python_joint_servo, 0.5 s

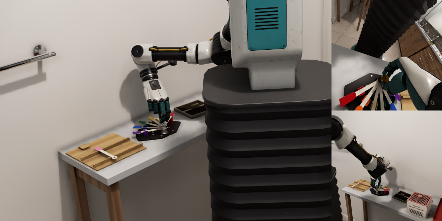R joints 10 39 79 72 -110 -116, 321 -413 66, 0 0 -100, -42 91 0, 17, tips 15 30 124, 24 62 125, 6 62 125, -10 43 56, -22 41 51. Torso joints 445. Base. Camera 81 1389 840, 12 -92 -38, -99 -9 -9
arm.servo_j([0.176, 0.688, 1.381, 1.248, -1.914, -2.021])
arm.gripper.move(0.017)
arm.move_thumb(0.015, 0.030, 0.124)
arm.move_index(0.024, 0.062, 0.125)
arm.move_middle(0.006, 0.062, 0.125)
arm.move_ring(-0.010, 0.043, 0.056)
arm.move_little(-0.022, 0.041, 0.051)
torso.move(0.445)
base.move(0.000, 0.000, 0.000)

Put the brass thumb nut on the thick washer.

arm.servo_j([0.187, 0.670, 1.341, 1.218, -1.906, -2.052])
arm.gripper.move(0.003)
arm.move_thumb(0.016, 0.041, 0.121)
arm.move_index(0.023, 0.055, 0.123)
arm.move_middle(0.006, 0.056, 0.123)
arm.move_ring(-0.011, 0.042, 0.056)
arm.move_little(-0.021, 0.041, 0.051)
